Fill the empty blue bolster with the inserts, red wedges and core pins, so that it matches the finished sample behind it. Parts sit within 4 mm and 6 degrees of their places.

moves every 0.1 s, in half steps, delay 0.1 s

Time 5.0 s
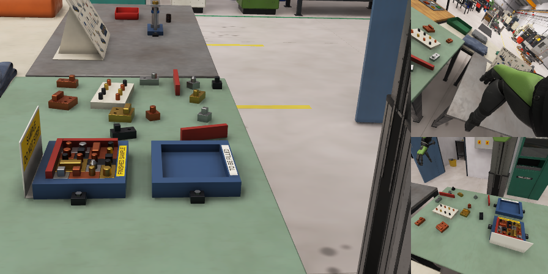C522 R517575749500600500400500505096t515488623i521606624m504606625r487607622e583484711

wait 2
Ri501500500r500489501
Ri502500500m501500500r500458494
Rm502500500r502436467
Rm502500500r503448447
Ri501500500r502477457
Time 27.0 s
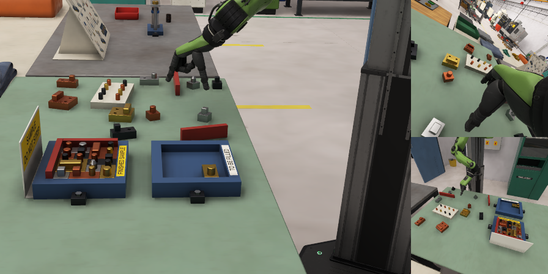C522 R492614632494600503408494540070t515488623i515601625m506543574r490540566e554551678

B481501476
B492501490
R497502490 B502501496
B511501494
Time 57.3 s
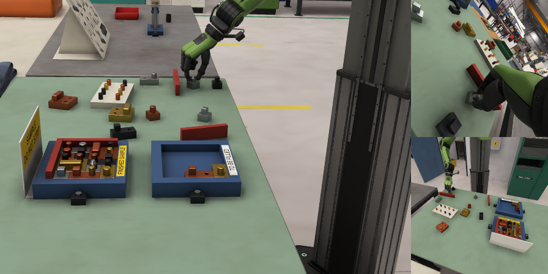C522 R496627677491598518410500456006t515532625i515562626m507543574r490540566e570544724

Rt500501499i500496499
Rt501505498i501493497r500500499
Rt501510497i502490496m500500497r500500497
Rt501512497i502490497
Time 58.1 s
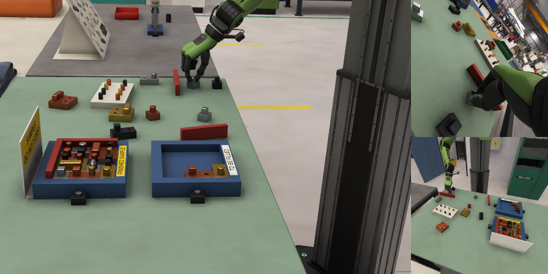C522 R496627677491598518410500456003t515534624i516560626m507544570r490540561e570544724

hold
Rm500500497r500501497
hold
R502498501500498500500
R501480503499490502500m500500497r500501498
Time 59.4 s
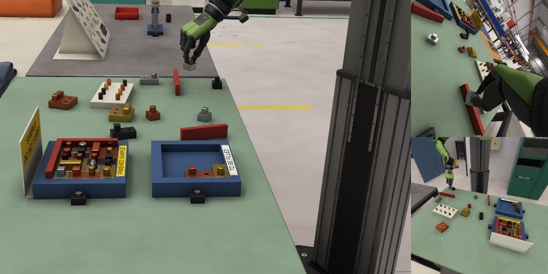C522 R493609667476596516425492435003t515534624i516559625m507545563r490543555e561532732

R479498412498508506500
R481498410499506502500
R486498410499502497500t502512496
R491498407499498496500
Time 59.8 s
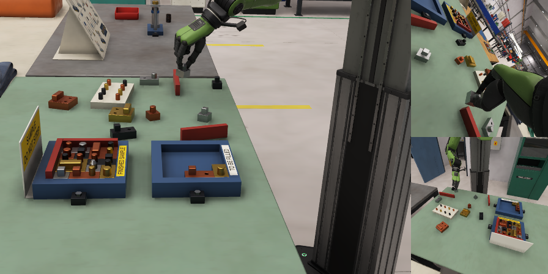C522 R489609648474595517421490439003t515534624i516559625m507545563r490543555e570556711

R497496409500494494500
R505496410498492493500
R511498410496490492500
R518498409497488490500
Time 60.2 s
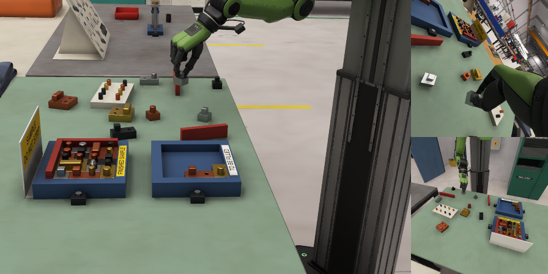C522 R489609628478596515424493435003t516534624i516559625m507545563r490543555e572568687

R523498413497486490500
R520496420498484493500
R514496433502484494500
R507498451502486494500
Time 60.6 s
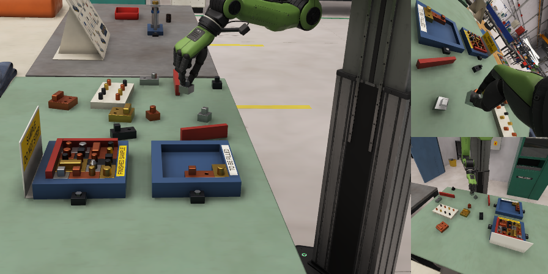C522 R493608610482598512431497427003t516534624i516559625m507545563r490543555e574572668

R503498469501490498500
R502498484
hold
hold
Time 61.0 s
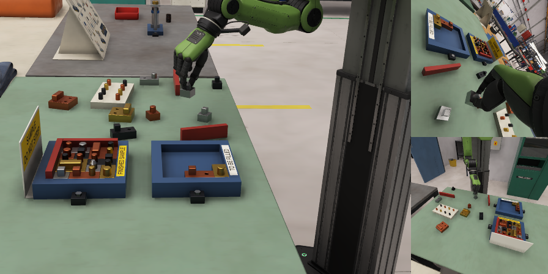C522 R493608604483598513436499423003t516534624i516559625m507545563r490543555e574572660

hold
B500500501
B503500507
B509500520
B515500535
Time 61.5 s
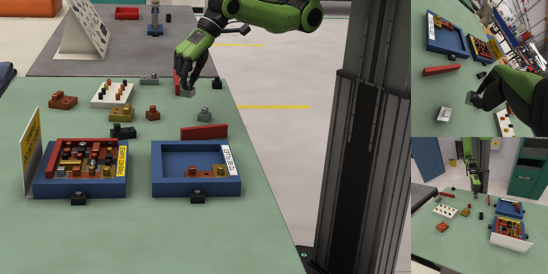C522 R493608603483598512436498423003t516534624i516559625m507545563r490543555e573572659

R496502494 B521501547
B526501557
B529502563
B531502569
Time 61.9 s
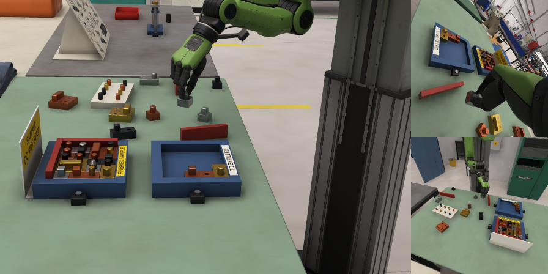C522 R492608582482598509447498415003t516534624i516559625m507545563r490543555e564572648

R503498499 B532502572
B531502571
B530502568
B527502561
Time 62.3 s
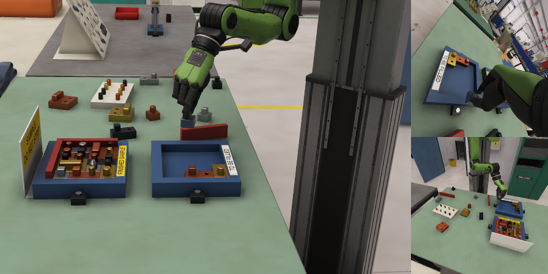C522 R496608548480598505467499406003t516534624i516559625m507545563r490543555e551572628

B523501551
B518501539
R501496504 B512501528
B506500514
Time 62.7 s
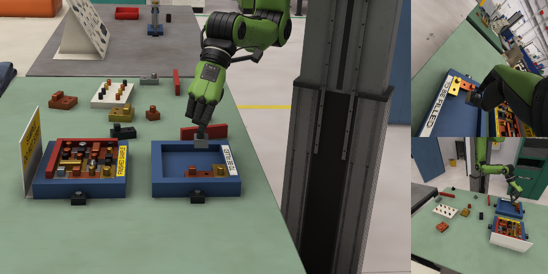C522 R503608523479598502483499402003t516534624i516559625m507545563r490543555e545572612

R501498504
hold
R501498503
hold
